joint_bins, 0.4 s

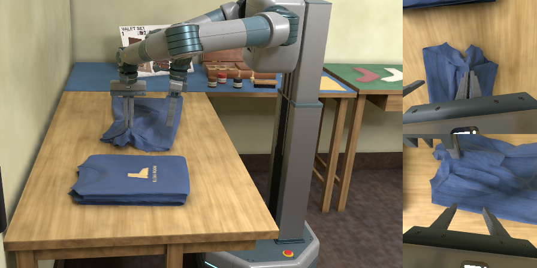R joints 71 -1 -91 105 63 -97 113, 455 131 76, 14 -1 -99, -15 -99 -1, 79. L joints 90 32 -109 97 87 -71 -27, 615 169 72, 0 0 -100, 100 -4 0, 4. Torso joints 744. Base. Camera 638 1857 710, -17 -91 -37, -99 16 5

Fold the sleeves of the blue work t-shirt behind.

117 120 119 106 115 141 130 157 128 128 128 128 128 128 128 0 128 128 128 128
